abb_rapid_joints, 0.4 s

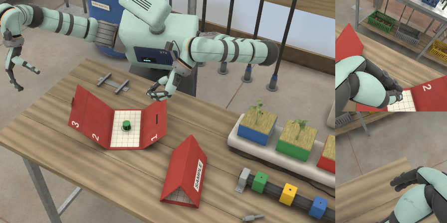R joints 149 90 -94 78 -106 114 -108, 608 -341 222, 26 70 -66, 29 -71 -64, 80, tips 12 -6 104, 18 86 105, 3 86 105. L joints 132 77 -73 106 -96 70 -88, 584 65 206, 0 -85 -53, -88 -25 40, 0, tips 13 -35 104, 18 -42 106, 3 -41 105. Torso joints 67. Base. Camera 1457 278 1027, -69 -12 -71, -17 98 0
T_ROB_R: MoveAbsJ [149.1,89.6,-94.4,78.4,-106.4,114.0,-108.4], vmax, fine, tool0;
T_ROB_R: g_MoveTo 79.6;
T_ROB_R: Set_thumb [12.4,-6.4,104.4];
T_ROB_R: Set_index [17.9,85.8,105.0];
T_ROB_R: Set_middle [3.4,85.7,105.4];
T_ROB_L: MoveAbsJ [132.5,76.6,-72.9,105.5,-95.9,69.9,-88.4], vmax, fine, tool0;
T_ROB_L: g_MoveTo 0.0;
T_ROB_L: Set_thumb [12.5,-34.8,104.2];
T_ROB_L: Set_index [18.3,-42.2,105.5];
T_ROB_L: Set_middle [3.0,-40.6,105.1];
Set_torso [67.5];
Set_base [0.0,0.0,0.0];

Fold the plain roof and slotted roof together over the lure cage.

T_ROB_R: MoveAbsJ [149.9,90.3,-94.2,79.5,-106.8,114.6,-108.1], vmax, fine, tool0;
T_ROB_R: g_MoveTo 79.9;
T_ROB_R: Set_thumb [12.5,-6.1,104.9];
T_ROB_R: Set_index [17.8,85.9,105.0];
T_ROB_R: Set_middle [3.3,85.2,105.4];
T_ROB_L: MoveAbsJ [132.9,77.2,-72.7,106.5,-96.0,70.2,-87.8], vmax, fine, tool0;
T_ROB_L: g_MoveTo 0.4;
T_ROB_L: Set_thumb [13.0,-39.8,102.8];
T_ROB_L: Set_index [17.5,-38.7,104.5];
T_ROB_L: Set_middle [3.1,-39.6,104.5];
Set_base [-17.4,-3.6,2.3];
